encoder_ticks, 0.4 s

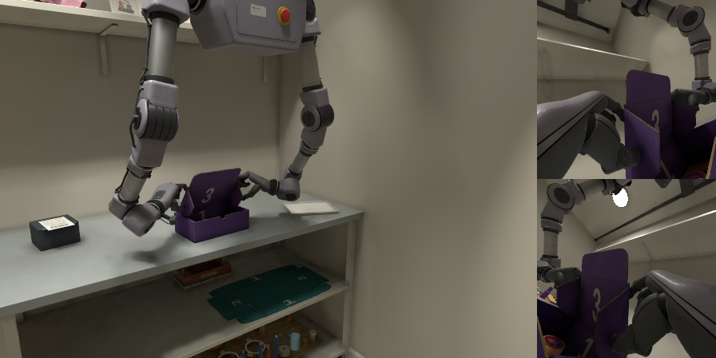R joints -12 11 52 132 -83 -139, 244 -106 135, 47 76 -44, 30 33 89, 34, tips 15 13 124, 23 79 126, 5 44 74, -11 40 66, -27 38 59. L joints -12 11 52 131 -83 -138, 245 104 136, 46 -77 -44, -29 34 -89, 22, tips 15 -22 123, 23 -74 125, 5 -44 70, -11 -40 61, -27 -38 56. Torso joints 731. Base. Camera -854 649 461, 75 -63 -21, -64 -76 0
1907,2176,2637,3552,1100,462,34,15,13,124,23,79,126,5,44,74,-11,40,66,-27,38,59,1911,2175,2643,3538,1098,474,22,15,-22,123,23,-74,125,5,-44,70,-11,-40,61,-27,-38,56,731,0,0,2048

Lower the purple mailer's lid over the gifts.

1940,2171,2564,3547,1052,410,34,15,13,124,23,81,126,5,44,75,-11,40,66,-27,38,59,1948,2169,2561,3532,1046,412,24,15,-20,124,23,-73,125,5,-44,67,-11,-41,61,-27,-39,54,731,0,0,2048
